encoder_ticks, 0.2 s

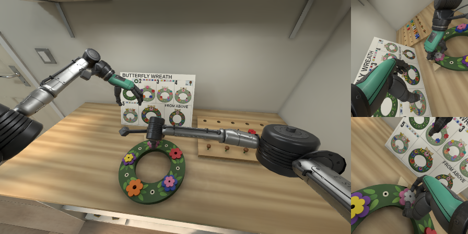R joints 80 9 -90 90 37 -73 79, 503 131 32, 0 9 -100, 98 18 1, 17, tips 16 24 107, 17 68 108, 7 45 64, -10 43 57, -22 42 52. L joints 88 37 -60 50 103 -91 -69, 620 251 178, 0 0 -100, -14 99 0, 78, tips 15 0 124, 21 -93 125, 4 -93 125, -12 -93 122, -27 -91 108. Torso joints 239. Base. Head 3 32. Camera 147 4 481, 78 4 -63, 5 -100 -1
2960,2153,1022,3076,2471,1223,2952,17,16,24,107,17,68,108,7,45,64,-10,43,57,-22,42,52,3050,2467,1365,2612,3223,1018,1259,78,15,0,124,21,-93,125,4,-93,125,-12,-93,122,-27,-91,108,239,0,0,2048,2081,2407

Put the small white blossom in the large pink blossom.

2957,2154,1020,3074,2467,1226,2953,13,16,25,107,18,65,107,7,45,65,-10,42,57,-22,42,52,3050,2467,1365,2613,3223,1018,1260,78,15,0,124,21,-93,125,4,-93,125,-12,-93,122,-27,-95,107,239,0,0,2048,2081,2406
